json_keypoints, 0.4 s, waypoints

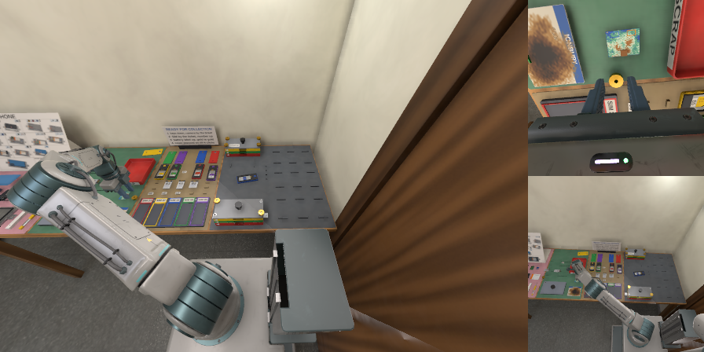R 542 -439 49, 1 0 -100, -1 -100 0, 32. Base. Head -91 47. Camera -78 71 704, -1 -68 -74, -100 2 0
{"arm": {"points": [540.6, -438.7, 169.4, 541.9, -412.6, 49.4, 541.3, -464.8, 49.4]}, "base": [0.0, 0.0, 0.000], "head": [-1.591, 0.827]}

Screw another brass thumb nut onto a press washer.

{"arm": {"points": [532.2, -439.4, 134.6, 533.4, -412.3, 14.9, 533.2, -464.5, 14.4]}, "head": [-1.590, 0.827]}
